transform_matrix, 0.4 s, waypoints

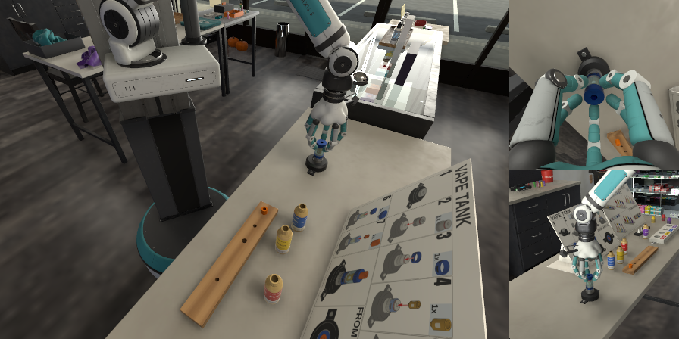R 422 457 976, 0 0 -100, 71 -71 0, 39, tips 0 -27 146, 26 -8 146, 16 23 147, -16 23 146, -26 -8 146. Camera 904 21 1434, -67 29 -69, 38 92 1
matrix: 0.707 0.707 -0.001 0.422 0.707 -0.707 0.001 0.457 0.000 -0.001 -1.000 0.976; gripper: 0.039; thumb: 0.000 -0.027 0.146; index: 0.026 -0.008 0.146; middle: 0.016 0.023 0.147; ring: -0.016 0.023 0.146; little: -0.026 -0.008 0.146

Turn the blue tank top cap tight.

matrix: -0.071 0.998 -0.002 0.421 0.998 0.071 -0.002 0.457 -0.002 -0.002 -1.000 0.977; gripper: 0.040; middle: 0.017 0.023 0.146; ring: -0.017 0.023 0.147
